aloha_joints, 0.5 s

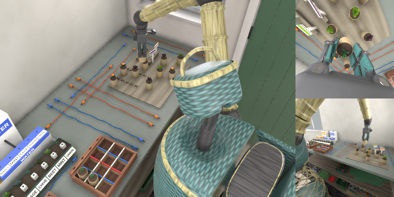R joints 147 29 -6 95 -28 -51 -45, 733 -521 1010, -1 0 -100, -67 74 0, 44. Torso joints 613. Base. Camera -104 493 2060, 41 -53 -75, -78 -62 1
[2.574, 0.507, -0.103, 1.654, -0.480, -0.887, -0.791, 0.39, 0.613, 0.000, 0.000, 0.000]

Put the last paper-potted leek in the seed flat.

[2.658, 0.488, -0.020, 1.872, -0.602, -0.818, -0.930, 0.38, 0.613, 0.000, 0.000, 0.000]
